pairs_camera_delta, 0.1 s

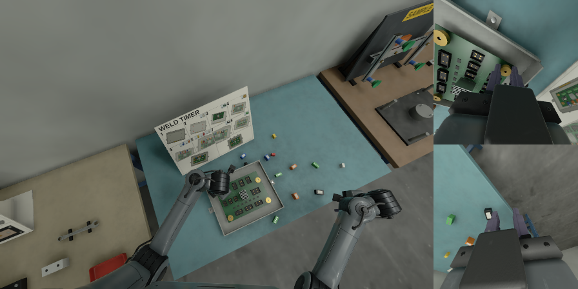R 513 256 735, 0 37 93, -4 93 -37, 32. L 10 210 798, 0 36 93, -68 -68 27, 23. Base. Camera 1714, 0 -36 -93

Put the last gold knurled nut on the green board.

R: position x=+0 y=+0 z=+0 | L: position x=+0 y=+0 z=+1 rotation rx=+0.0 ry=-0.1 rz=-0.2 grip=+14 | base forward=+0 left=+0 turn_left=+0.0
